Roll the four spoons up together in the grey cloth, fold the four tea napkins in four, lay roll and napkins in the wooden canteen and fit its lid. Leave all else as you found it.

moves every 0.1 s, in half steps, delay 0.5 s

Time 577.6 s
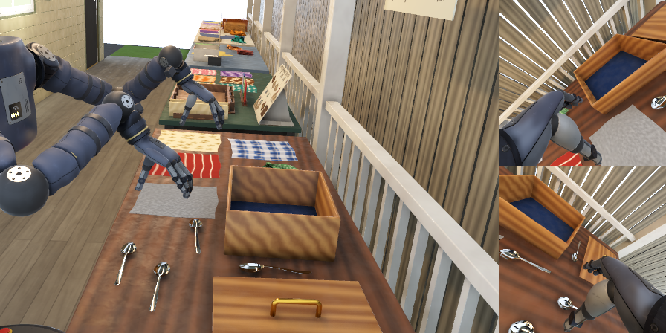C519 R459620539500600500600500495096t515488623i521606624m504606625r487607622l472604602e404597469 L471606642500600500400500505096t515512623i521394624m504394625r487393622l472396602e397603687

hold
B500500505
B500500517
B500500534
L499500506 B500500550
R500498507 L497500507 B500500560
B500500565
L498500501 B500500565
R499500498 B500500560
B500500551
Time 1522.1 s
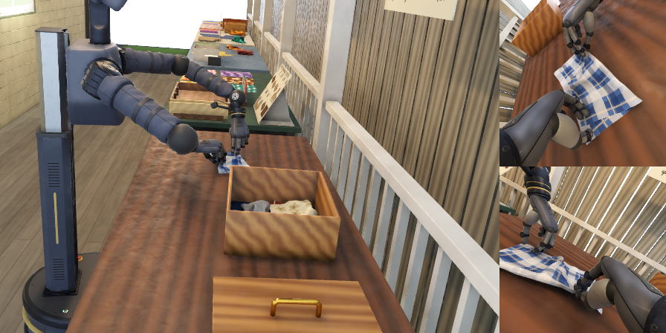C519 R485664724543585530585451517000t513538624i524547625m507550625r490542556l478542551e459615629 L498667772498599515480485597025t515474624i524434625m506433625r490460566l478461559e431589822

L501506504
L500506507
L500506510i500496500
L501506512m500499500
L502506516i500498500
L501506519
L500506517i500500501
L500506517i500501500
L500506517i500502500m500501500
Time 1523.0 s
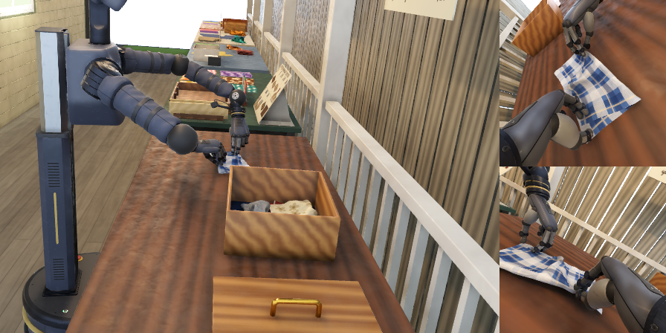C519 R485664724543585530585451517000t513538624i524547625m507550625r490542556l478542551e459615629 L498667773497599515480485597027t515474624i524431626m506432626r490460566l478461559e431589823

L500506514i500503500
L500506510i500503500
Li500503500
L499506506i500503500
hold
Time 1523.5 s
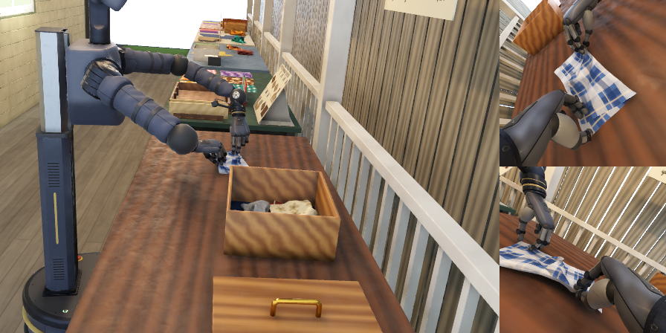C519 R485664724543585530585451517000t513538624i524547625m507550625r490542556l478542551e459615629 L498666777497599515480485597028t515474624i524430626m506431626r490460566l478461559e430590824

hold
Li500502499
hold
Li499502499
hold
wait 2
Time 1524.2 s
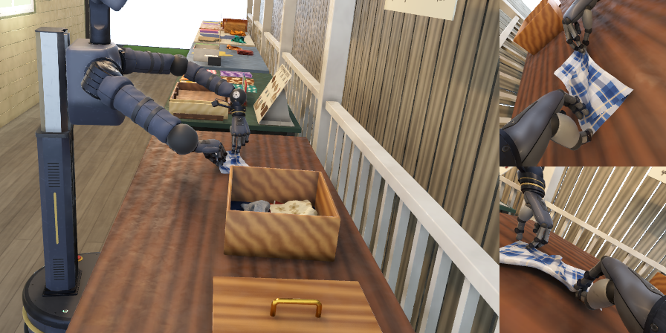C519 R485664724543585530585451517000t513538624i524547625m507550625r490542556l478542551e459615629 L498666778497599515480485597026t515474624i524432626m506432626r490460566l478461559e429590824

Rr500501500 Li500500501
Rt503514495i499497498m499496497r500500501l500500501 Li500499500
Rt502501498i500508501m500507499r500500503l501499503 Li500499500
Rt502491500i502517501m500516500r500498508l501498507
Rt502487501i500519501m500516501r500499505l500498505
Ri499515500m500512501l500499503
Ri499507500r500500502l500500502 Li501499501
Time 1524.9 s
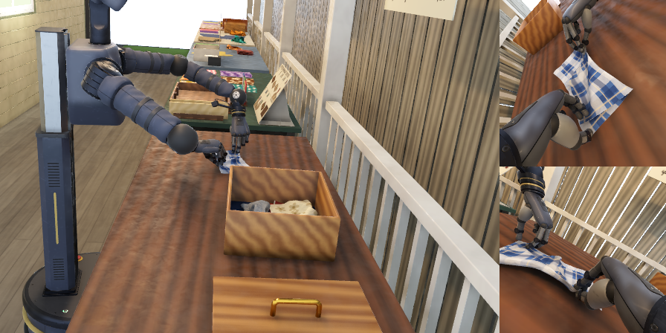C519 R485664724543585530585451517000t513538624i524547625m507550625r490543556l478542551e459615629 L498667778498599515481485597025t515474624i523434625m506433625r490460566l478461559e429590824

Rt500498500 Li501498501
Rr500500502
Rr500500502l500500502
hold
Rr500499501
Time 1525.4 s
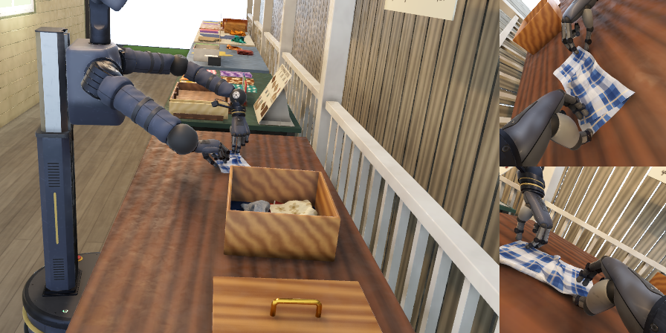C519 R485664724543585530585451517025t515527625i524567625m507567625r490541562l478539557e459615629 L498667778498599515481485597025t515474624i523434625m506433625r490460566l478461559e429590824

Rl501500500 Li500497500
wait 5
R499494498
R496488498498502501500 Li500497501
R494480495497502502500
R491474494498500504500
R493470493495496506500e507472490 Li501497501
R499466491490490507500e510458486
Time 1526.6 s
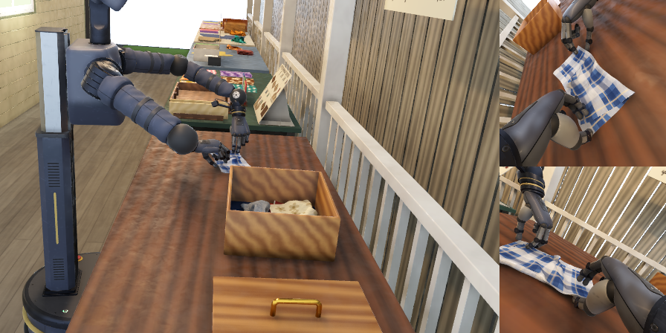C519 R485664724543585530585451517027t515526625i524568626m507568625r490540566l479539559e459615629 L498667778498599515480485597026t515474624i524433625m506433625r490460566l478461559e429590824

R507468493487482509500
R514474495485476510500
R518478497484472509500
R520482498484472509500
R522486496485472510500
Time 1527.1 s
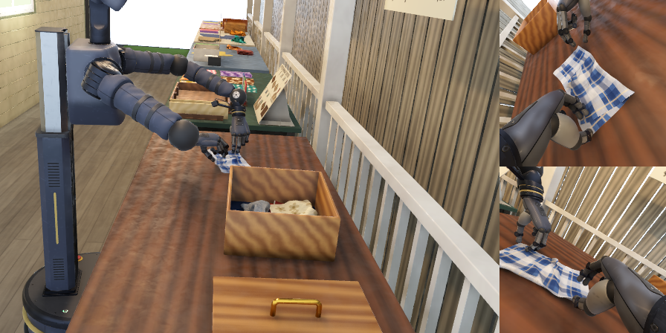C519 R483657722540588527587455520027t515526625i524568626m507568625r490540566l479539559e460612627 L498667778497599515480485597026t515474624i524433625m506432625r490460566l478461559e429590824

R522488496487470509500e500444483
R520488498486470508500e503442490
R522490499486470508500e504446499
R523494501487470507500e505450504
R523498501487470507500 Lm501500499
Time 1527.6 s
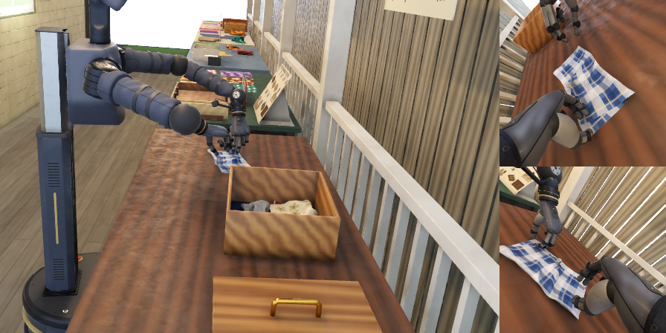C519 R487651721526594521582467546027t515526625i524568626m507568625r490540566l479539559e461597620 L498667778497599515480485597026t515474624i524433625m506433625r490460566l478461559e429590824

R522500499487470507500
R520500500486470505500 Li500497501
R520504500486470505500 Lm499500500
R523506501486470505500e511446543 Lm499500501
R523508501488470504500e510464537
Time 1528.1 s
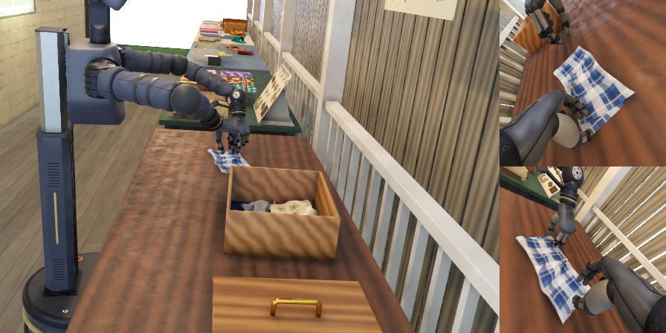C519 R492649720513598514567480572027t515526625i524568626m507568625r490540566l479539559e462582619 L498667778497599515480485597026t515474624i524433625m506433625r490460566l478461559e429590824

R524510503490470503500e510494527
R522512504490468503500e510528515 Li500497500
R520514503488468504500
R518516502488468504500
R520514503490466503500
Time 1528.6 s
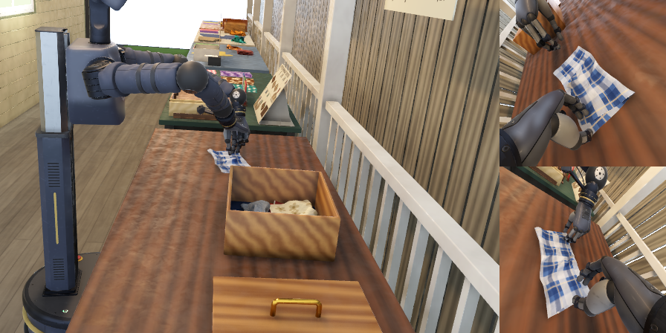C519 R497650720506600506546492588027t515526625i524568626m507568625r490540566l479539559e465567627 L498667778497599515480485597026t515474624i524433626m506433625r490460566l478461559e429590824

R521514502490466503500 Li501497501
R521514502490468503500
R520514503490470503500
R517512503491474501500
R514510502493478500500
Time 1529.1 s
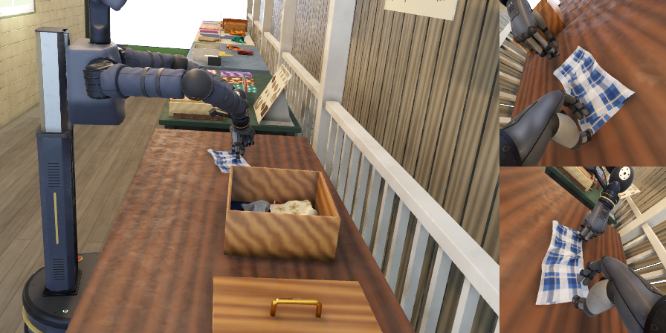C519 R504653720503600495515504599027t515526625i524568626m507568625r490540566l479539559e468573632 L498667778497599515481485597026t515474624i523433625m506433625r490460566l478461559e429590824

R511506502493484500500
R506504501496492501500
hold
hold
hold
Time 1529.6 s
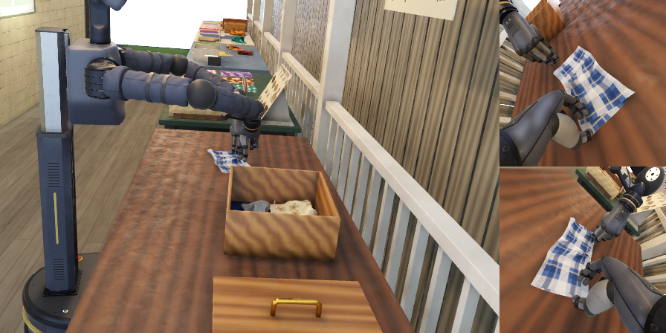C519 R509657720503599488489513599027t515526625i524568626m507568625r490540566l479539559e471582641 L498667778497599515480485597026t515474624i524433625m506433625r490460566l478461559e429590824

R502504499
R500510500e501498504
R501516502
R501520502
R500524500 Li500497500
R500520500
R500518500
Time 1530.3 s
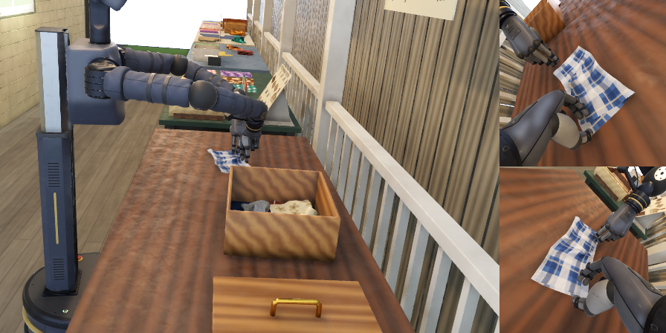C519 R510658720503599485481516597027t515526625i524568626m507568625r490540566l479539559e471584644 L498667778497599515480485597026t515474624i524433625m506433625r490460566l478461559e429590824

R500516500500498500500
R501514502 Li500497501
R503510500
R500506500
Lm500499500
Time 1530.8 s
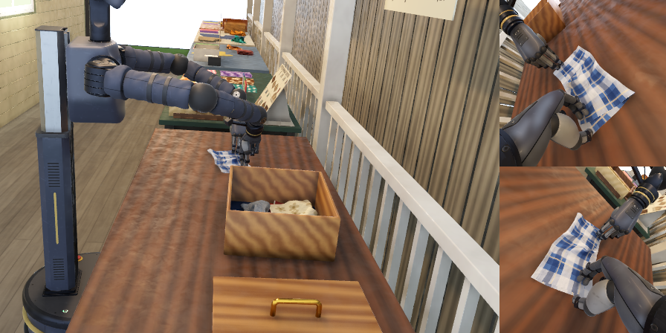C519 R510663721503599485481516597027t515526625i524568626m507568625r490540566l479539559e471586646 L498667778497599515480485597026t515474624i524433625m506433625r490460566l478461559e430589824

hold
hold
Ri500499500
R502502499
R502506499
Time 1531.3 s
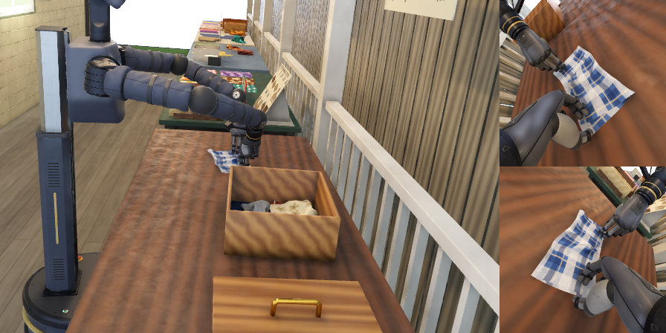C519 R510666721503599485481516597027t515526625i524568626m507568625r490540566l479539559e471588647 L498667778497599515481485597026t515474624i524433625m506433625r490460566l478461559e430589824

R500506500
R500508500 Li501498501
R502508499500500500500i500501500
R500506497
hold
Ri500502501m499500501
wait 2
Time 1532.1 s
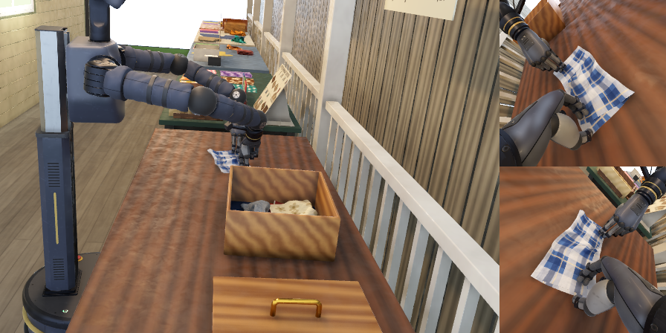C519 R510667721503599485481515597025t515526625i524566625m507567625r490540566l479539559e471589647 L498667778497599515480485597026t515474624i524432625m506432625r490460566l478461559e430589824

Ri500503500
hold
R502508499 L500506503
L499506506
Ri501503501m501501500 L497508510
L497508512i500498500
L496508515
Rm500501500 L497508517
L496508518i500501500
L496508518i500503500
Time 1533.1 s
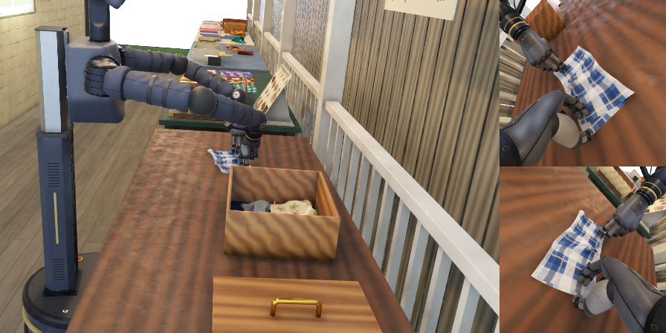C519 R510667721503599485481515597026t515526625i523567625m506567625r490540566l479539559e471589646 L498666778498599515480485597026t515474624i524432626m506432625r490460566l478461559e430589824

L496508518
L497508517i499504499
L499508516
L498506514i499504499
hold
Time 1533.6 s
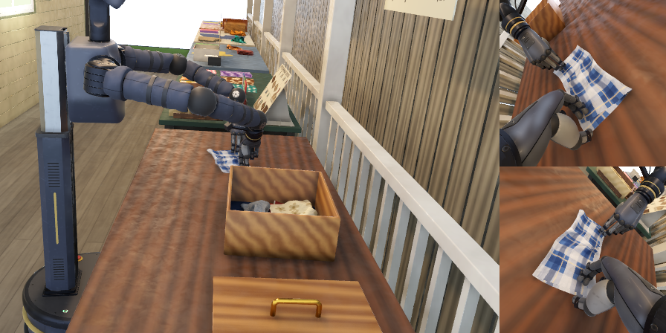C519 R510667721503599486481515597026t515526625i524567625m507568625r490540566l479539559e471589646 L497666781498599515480485597028t515474624i524429626m506432625r490460566l478461559e428589825

Ri500503501m500500501 L499504506i500502500
L501504504
hold
Lm500501500
hold
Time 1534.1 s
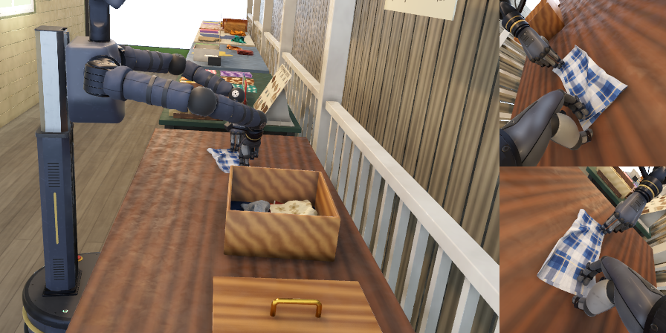C519 R510667721503599486481515597026t515526625i524567625m506568625r490540566l479539559e471589646 L496667784497599515480485597026t515474624i523432625m506432625r490460566l478461559e427590827

R502506499t500494500i500511501m499507500 L501502504t500507500i500494500m500493500
R500498497500498500500i500513501m499509500 L501496504500498500500i500492500
R500490497501498502500i501513501m499509500 L501486502i501491501
R500480500501496502500i501509500m500503500 L502476499497496500500
R496472501504494502500t500499500i500499499m501499500 L500470497494494499500i500499500
R488468504506494501500i500495499 L501468492494494499500i500502499
R477472506506496501500i500494500 L504472482494496499500
R469480508504496502500i500496500 L506478474494496499500i500501500
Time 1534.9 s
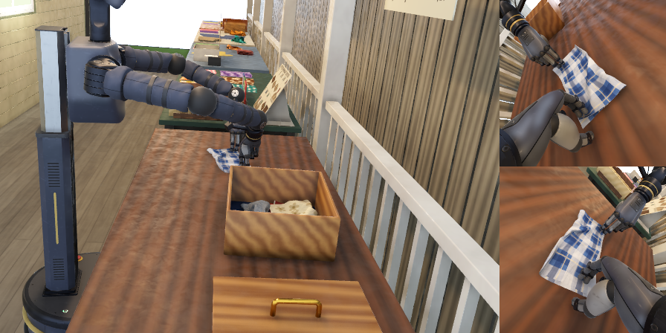C519 R510666720503599486480514597039t515521625i523576626m506574626r490540566l479539559e471589646 L496666785497599515480485597037t515479624i523427625m506427625r490460566l478461559e426589827

R463486510504496502500 L508486470494496499500
R461490511504496502500e498488487 L508492470496496498500
R459492512504496502500e498488487 L507494468496496498500e509492491
R458494510504498502500e497494485 L507492465
R459496512504498502500e497498490 L507494465497498500500
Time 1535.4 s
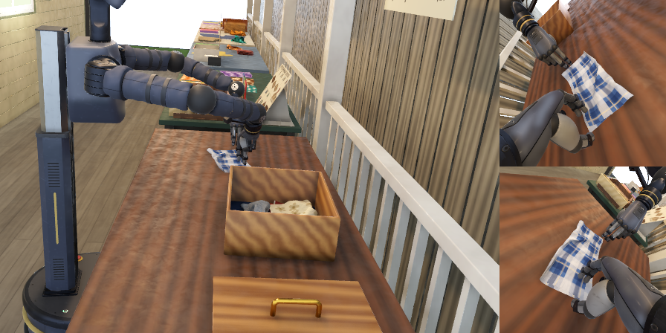C519 R506659722503599490475510596040t515520625i524575626m507575626r490540566l479539559e471587643 L497658782497599510475490596040t515481624i524426625m506426625r490460566l478461559e425587829

R463496517506496501500e499496496 L509496464496498501500
R467496523 L510498463494498499500
R472500530503500500500 L510500463
R477502536503500500500 L511502460497498500500
R481506538 L512504462
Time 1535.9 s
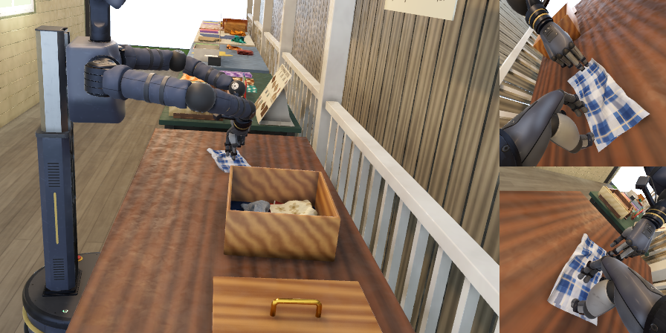C519 R495656725501600494472506596040t515520625i524574626m507574626r490540566l479539559e470584639 L499656773498600506472493596040t515481624i524426625m506426625r490460566l478461559e427586827

R486506539502500499500 L510506463496500501500
R490506537503500498500 L510506466
R490504534 L509506469498500501500e518498477
R491504529e502498523 L509504471498500501500e516498478
R492502523502500499500e502494520 L506502478
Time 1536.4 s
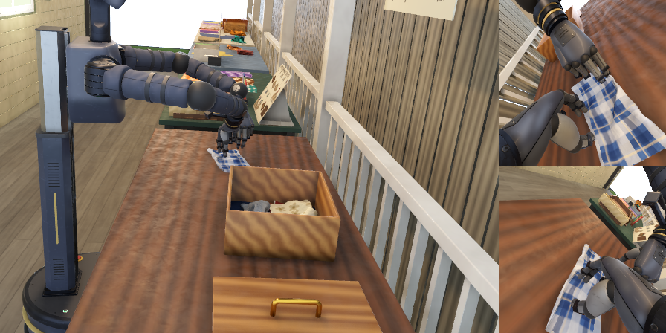C519 R487656733501600497471503596040t515520625i524574626m507574626r490540566l479539559e471584641 L502656762498600503470497595040t515481624i524426625m506426625r490460566l478461559e431587822

R493502517 L504502485
R495504511 L503502490
hold
hold
hold
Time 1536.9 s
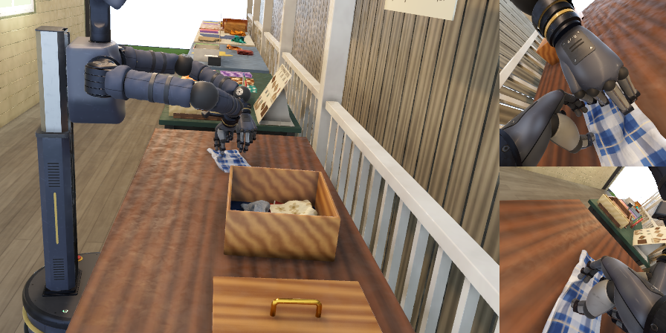C519 R485658742502600499471502596040t515520625i524574626m507574626r490540566l479539559e472585648 L505657753497600500470499596040t515481624i524426625m506426625r490460566l478461559e436588816

R498506501 L497506500
R498514501 L497514500497500500500
R498520501502498499500 L498522501
R498524501 L497524502
R498522501 L496524501
R498522501 L496522501
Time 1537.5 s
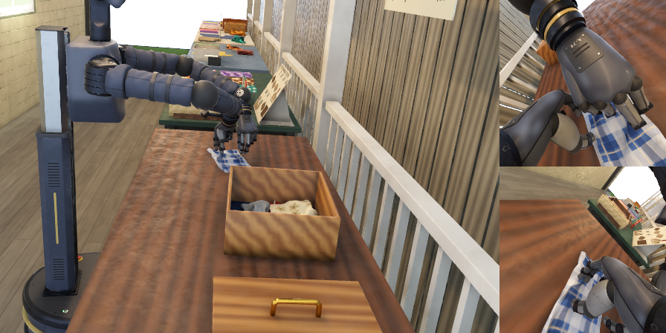C519 R484658744502600499471502596040t515520625i524574626m507574626r490540566l479539559e472585651 L505658752497600500470499595040t515481624i524426625m506426625r490460566l478461559e437588814

R498518501 L498518501
R500512500 L500512500499500498500
R500506500 L499508498
hold
hold
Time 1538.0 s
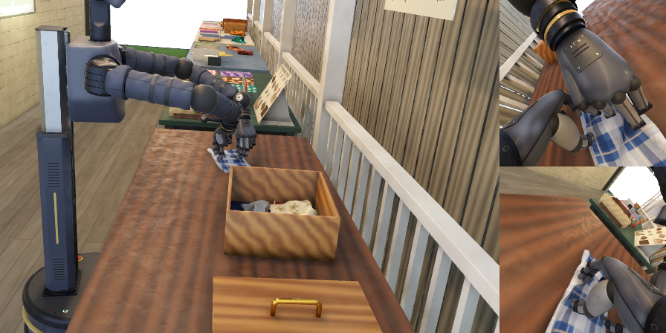C519 R484663745503600500470501595040t515520625i524574626m507574626r490540566l479539559e472588651 L505663752497600499470500596040t515481624i524426625m506426625r490460566l478461559e436592814

hold
R500500500
R500502500 L500502500
R500504500 L500506500
R500506500 L500508500
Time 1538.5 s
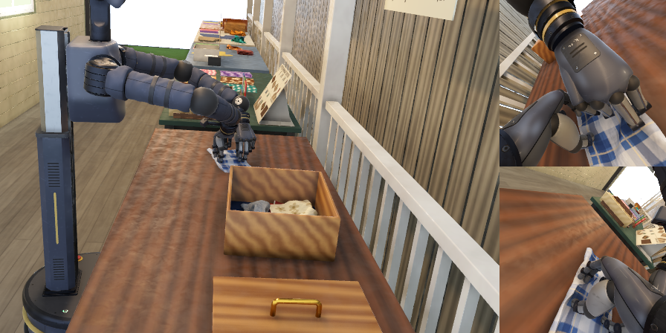C519 R484666745503600500470501595040t515520625i524574626m507574626r490540566l479539559e472590652 L504666752498600499470501595040t515481624i524426625m506426625r490460566l478461559e436594814

L500506500
R500504500 L498508501
hold
Lt500499500
R502506499500500500500
hold
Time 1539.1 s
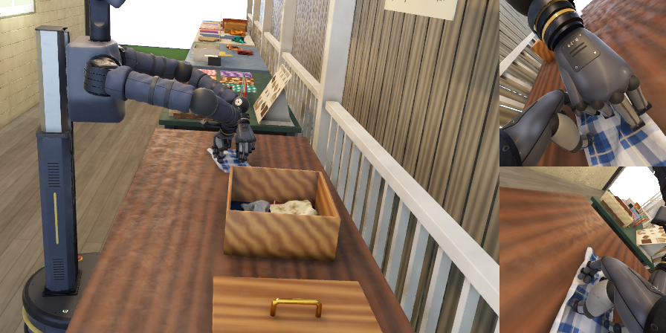C519 R484667745503600500470501595039t515520625i524574625m507574625r490540566l479539559e472591652 L504667752498600499470501596040t515481624i524426625m506426625r490460566l478461559e436595814

Lm500500501
Ri500501500
Lt500499501
hold
hold
Rm499500500
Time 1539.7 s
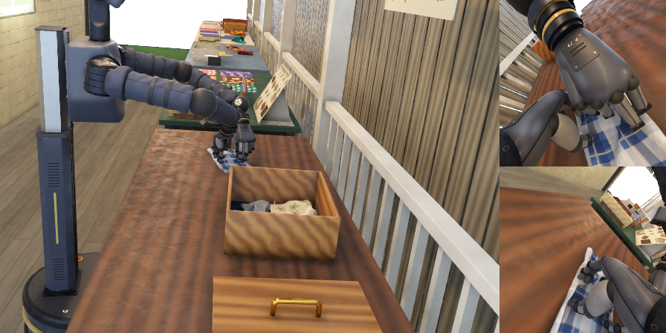C519 R483667745503600501470500595039t515520625i524574625m507574625r490540566l479539559e472591652 L504667752498600499470501596040t515481624i524426625m506426625r490460566l478461559e436595813

L500510500t500499500
Rt500505500i500496500m500495500 Lt500493500i500505500m500506500
hold
Rt500505500i500495500m500495500 Lt500493499i500505500m500506500
R502508499t500505500i500495500m500495500 Lt500492499i500505500m500506500
Rt500505500i500495500m500495500 L498508501i500505500m500506500
R502506499t500505500i500495500m500495500 Li500505500
Rt500506500i500495500m500495500 L500508503t500496500i500505500m500505500
Rt500506500i500495500m500495500 L501510502t500496500i500505500m500505500
Rt500506499i500495500m500495500 Lt500496500i500505500m500505500
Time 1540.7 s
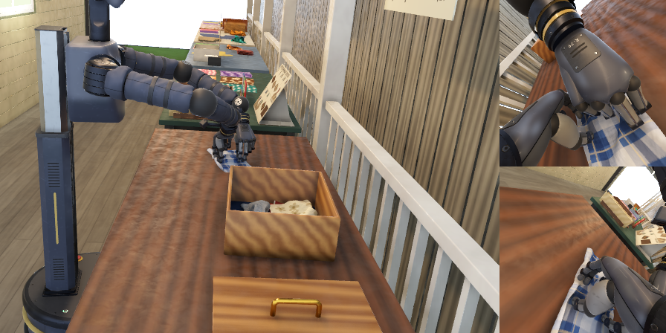C519 R483667745503600500470501595032t515523625i524570625m506570625r490540566l479539559e472591652 L504667752498600499470501595031t515477625i524431625m506431626r490460566l478461559e436595813

Rt500507499i500495500m500495500 Lt500495500i500505500m500505500
Rt500507499i500495500m500495500 Lt500495500i500506500m500505500
Ri500495500m500494500 Lt500495500i500506500m500505500
Rt501505500i500495500m500494500 L498510501t500494500i500506500m500505500
R500508497t501506500i500495500m500494500 Lt500494500i500506500m500505500
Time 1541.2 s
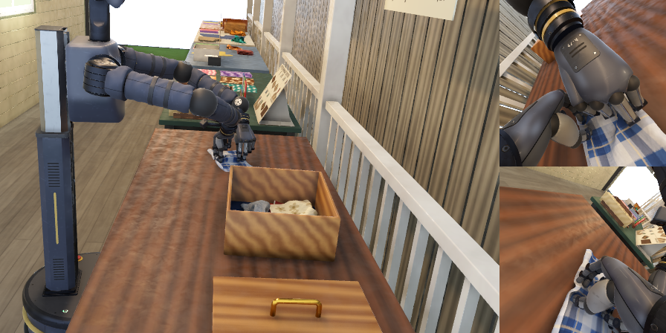C519 R484667745503600500470501595021t515527625i524564625m506564625r490540566l479539559e472591652 L504667752498600499470501596018t515471624i524437625m506438625r490460566l478461559e436595813

Rt501507500i500494500m500493500 Lt501498500i499507499m500505500
Rt501503499i500494499m500493499 Li499507498m500506499
Ri499493499m500498499 Lt501491497m500503498
Rt502510498i499496499m499496498 L500510503t502483495i498507497m499505497r500500497l501499498
Rt503518496i498494498m499493497r500500498l500500499 Lt502477492i497509496m499507495
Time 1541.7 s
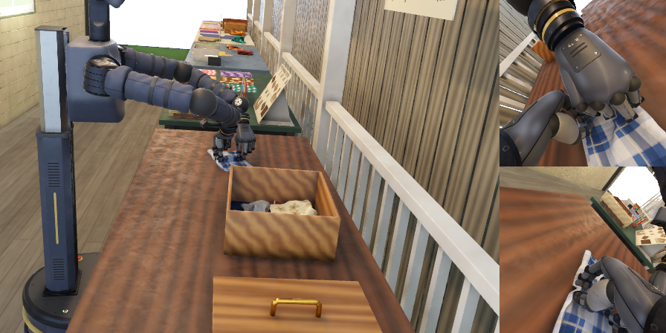C519 R483667745503600500470501595009t514533625i524557626m506557626r490540566l479539559e472591652 L504667752498600499470501595006t515466625i524445626m506445625r490460566l478461559e436595813

Rt503524493i497492496m499490495r500500497l500500497 Lt502478492i497509496r500500497l501499497
Rt504525492i497491496 Lr500500497
Rm499489494r500500497 L501510502r500500497l501500498
Ri498491496r500500497l501501498 Lr500500497l500500498
R502508499l501501498 Lr500500497l500500498
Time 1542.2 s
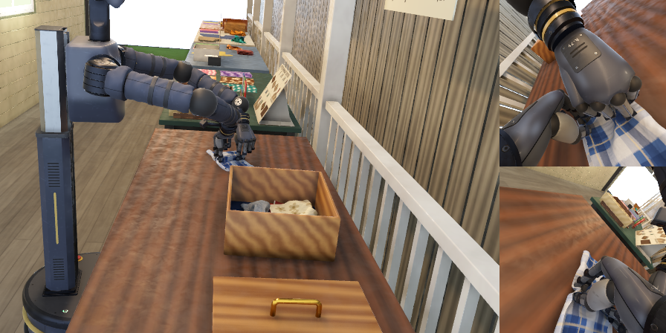C519 R483667745503600501470500595005t513532625i524552626m507553626r490540566l479539559e472591652 L504667752498600499470501596002t515467625i525449626m507449625r490460566l478461559e436595813

Rr500500497l501501498 Ll500500498
Rl500500498 Lr500499497l500499498
Rr500501497l500500498 Ll500499498
R500510497l500500498 Lr500499498l500499498
Rr500501498l500501498 Lr500499498
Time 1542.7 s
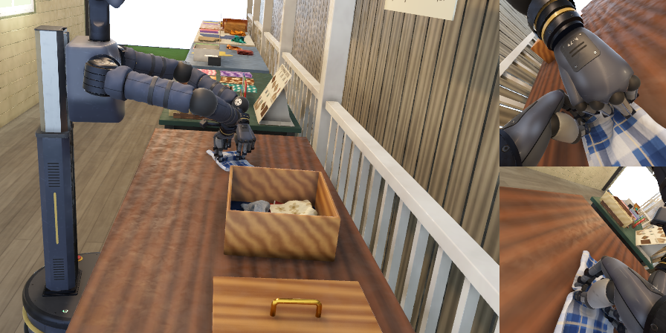C519 R483667745504600500470501595003t513534626i524552626m507552626r490540562l479539556e472591652 L504667752498600499470501595000t514464625i525450625m506449624r490460562l479460556e436595813

Rr500501498 Ll500499499
Lr500499499
R500508497r499501499l500501499 Lr499498499
Rr499502499
hold
R500510497
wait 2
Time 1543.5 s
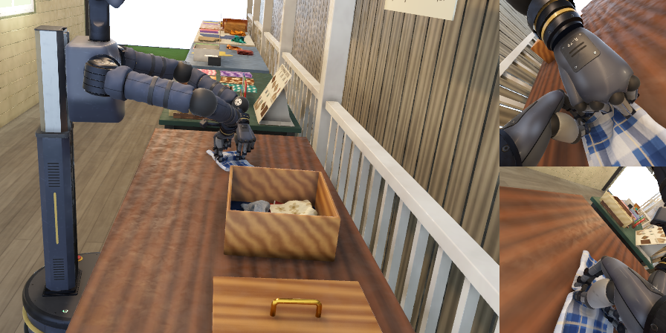C519 R484667745504600500470501595002t513534626i524551625m508552626r490542556l478542551e472591652 L504667752498600499470501595000t514464625i525450625m506449624r490457556l478458551e436595813

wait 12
R500504497501500502500 L501506502501500502500
R500498497 L500498503
R500490500501500502500 L500490503501500502500
R498480501502500503500 L500480503503500500500
R497472500504500502500t504522492 L500472503504500502500
R497468500504500502500 L501468504504500502500
R498468501505502504500 L501464504506500501500
R497466507507502503500 L500464507507500503500
R497466510510500503500 L498464511510500503500
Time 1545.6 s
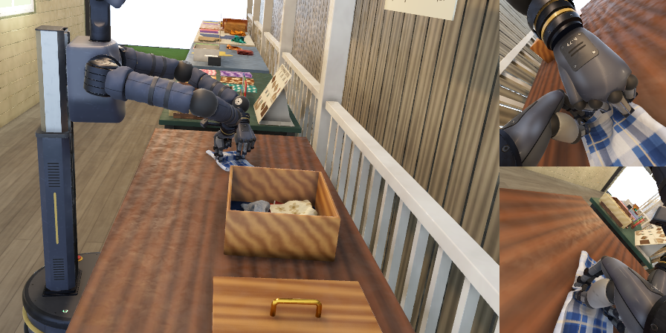C519 R484666745503600501470500595000t513536625i524551625m508552626r490543556l478542551e472591651 L504666752497600500470499596000t514464625i525450625m506449624r489457556l478458551e436594814

R495466511510500503500 L498464514510500503500
R495466511510500503500e501494494 L498466514510502503500e502464499
R495466513510500503500e502490499 L496466515510502503500e503464500
R493468515511500505500 L496466515512500503500
R493468515511500505500 L497466517512500503500
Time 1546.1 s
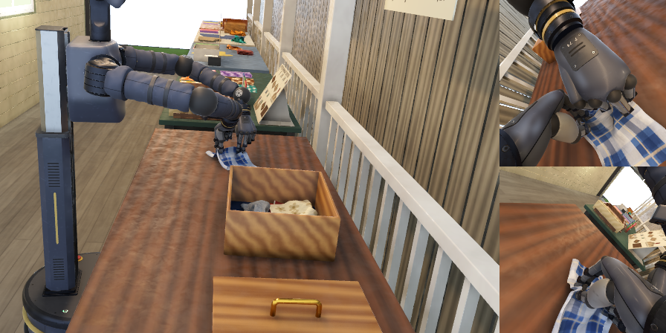C519 R483657746501600506471494596000t512536625i524551625m508552626r490543556l478542551e471589648 L504658753495600504470494595000t514464625i525450625m506449624r489457556l478458551e437588815

R493470517511500505500 L496468518511500505500
R492470520512500503500 L494470522512500503500
R492474523512500503500 L493472525512500503500
R492476523512500503500 L494474526512500503500
R490480527513500505500 L493476527513500505500
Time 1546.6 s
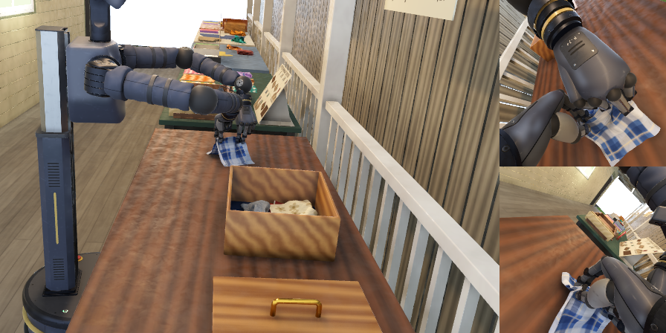C519 R482649750498599515471485595000t512536625i524551625m508552626r490543556l478542551e471588646 L503649757493599513471486595000t514464625i525450625m506449624r489457556l478458551e437579815

R489482530513500505500 L492480530513500505500
R489482530512500503500 L493482532515500504500
R489484530512500503500e500510514 L492484533515500504500
R489486530513500505500e499512513 L492484530512500503500
R490488527512500503500 L493486527511500505500
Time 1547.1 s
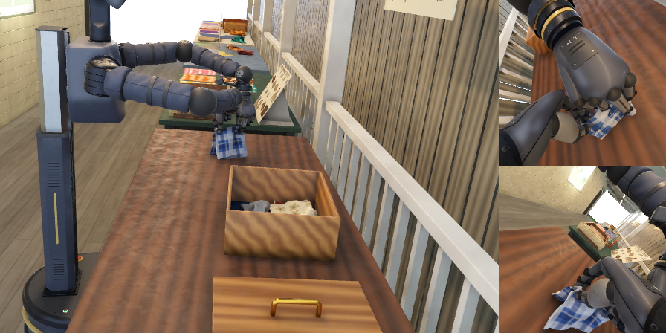C519 R480640756494596527472473592000t512536625i524551625m508552626r490543556l478542551e471590647 L501640764489596525472473592000t514464625i525450625m506449624r489457556l478458551e436573816

R492490523510500503500 L493488525510500503500
R494490519508500504500 L495488521510500503500e496480498
R494492516507500503500 L496492515508500501500e498482497
R494494512506500501500 L498494511506500501500
L499496508
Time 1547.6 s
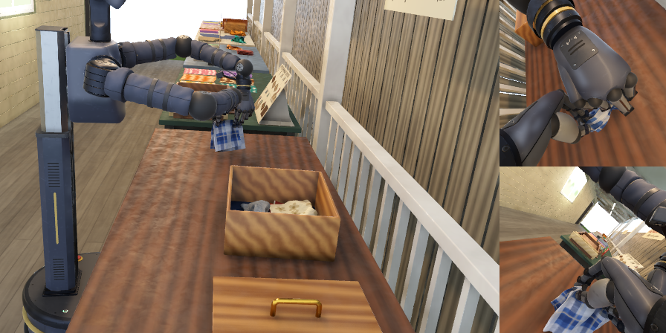C519 R478634765490592539473460588000t512537625i524551625m508552626r490543556l478542551e471593650 L498635772485592537473460588000t514464625i525450625m506449624r489457556l478458551e435568816

hold
L500500500
hold
hold
hold
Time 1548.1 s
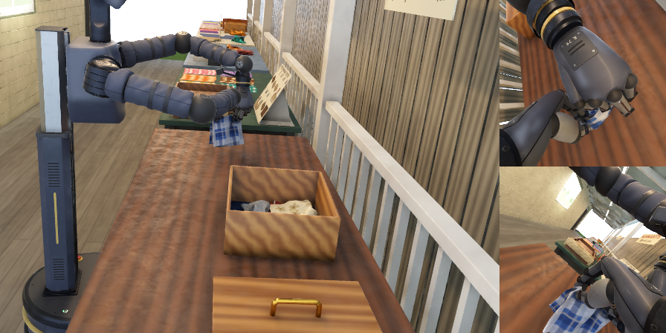C519 R476632770488588545474453585000t512537625i524551625m508552626r490543556l478542551e471597653 L497632777483588544474453585000t514464625i525450625m506449624r489457556l478458551e434564816

hold
hold
hold
hold
hold
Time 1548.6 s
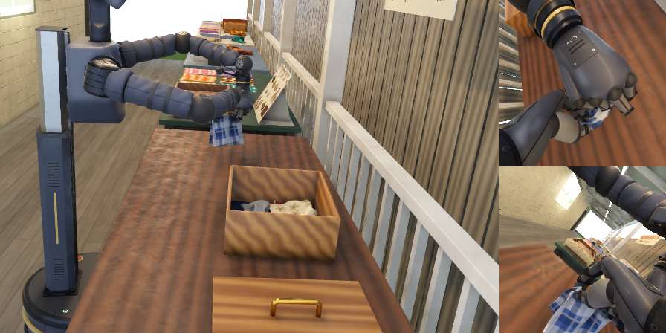C519 R476631770488588546474453584000t512537625i524551625m508552626r490543556l478542551e471597653 L496632778483588544474453584000t514464625i525450625m506449624r489457556l478458551e434564817

hold
hold
hold
hold
hold
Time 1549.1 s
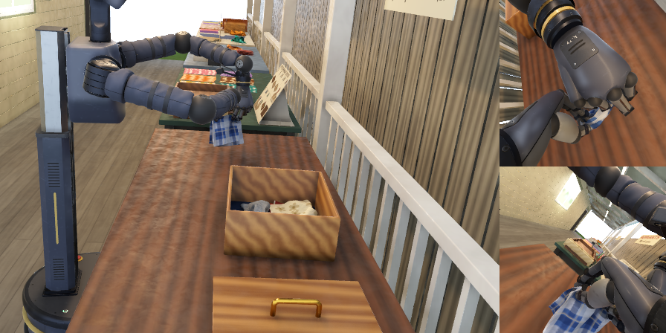C519 R476632770488588546474453584000t512537625i524551625m508552626r490543556l478542551e471597653 L496632778483588544474453584000t514464625i525450625m506449624r489457556l478458551e434564817

R499508496 L502506496
R501514492501500502500 L503512490503502500500
R502518486503500500500 L504516485
R503522483503500500500 L507520483503500500500
R502526482503500500500 L506522481503500500500
R505526479 L506524478
R505524477501500502500 L506524478502500499500
R504522475 L507520475
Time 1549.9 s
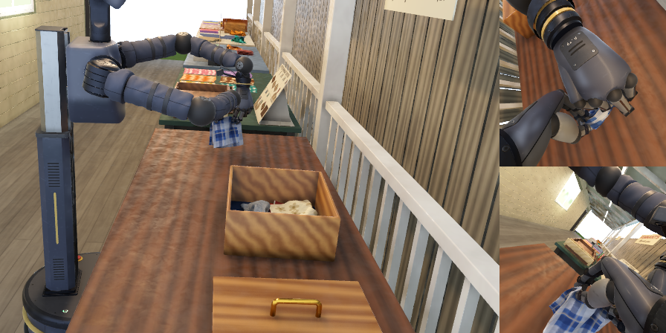C519 R476633769488588546475452584000t512537625i524551625m508552626r490543556l478542551e470598652 L497634777483588545475452584000t514464625i525450625m506449624r489457556l478458551e435564816

R506520474 L509516474502500499500
R506516471502500499500e493510480 L509516471
R506516471e494506477 L509516471
R508516470 L509514471
R508514470 L509514471
